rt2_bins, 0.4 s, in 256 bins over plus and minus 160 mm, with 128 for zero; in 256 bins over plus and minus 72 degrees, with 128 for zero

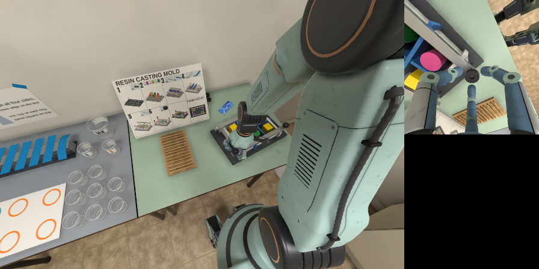R 290 -65 894, 0 0 -100, -42 91 1, 40, tips 0 -28 147, 24 14 146, -24 14 146. Base. Camera 38 187 1515, 51 -18 -84, -33 -94 0

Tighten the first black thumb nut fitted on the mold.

0 128 128 125 128 128 128 194 128 133 129 125 126 128 131 125 128 128 128 128
